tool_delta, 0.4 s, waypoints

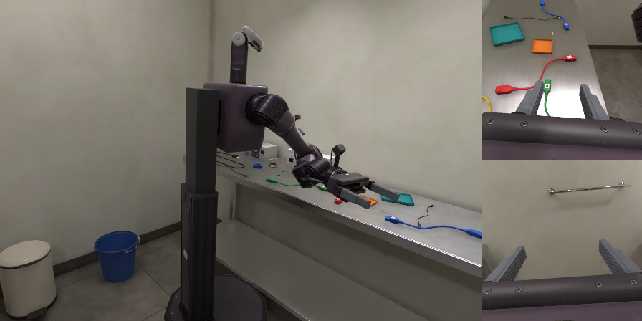R 357 250 635, 52 7 -85, -85 -2 -52, 110. L 355 295 1442, 52 55 -65, -78 0 -62, 54. Base. Camera 506, 1 26 97, 100 -6 0

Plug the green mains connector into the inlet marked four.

R500500501500500500500 L431452612499472500500 B500500500
